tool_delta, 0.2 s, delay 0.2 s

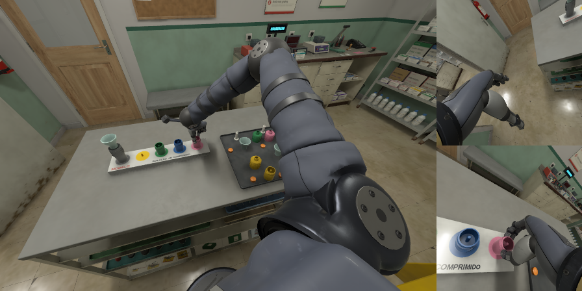R -112 511 573, -1 100 1, 8 -1 100, 30, tips 14 22 124, 24 66 125, 6 68 125, -10 43 56, -21 42 51. L -579 297 -182, 0 100 0, 65 0 -76, 96, tips 15 12 123, 21 -106 124, 4 -106 125, -13 -107 122, -28 -104 102. Base. Head -41 45. Camera 592, 0 70 71, 100 0 0

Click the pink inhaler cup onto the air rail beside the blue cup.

R497500505502499500485t504537486i498482494m499481492r500500500l500499500 L501498500500500500500 B500500500
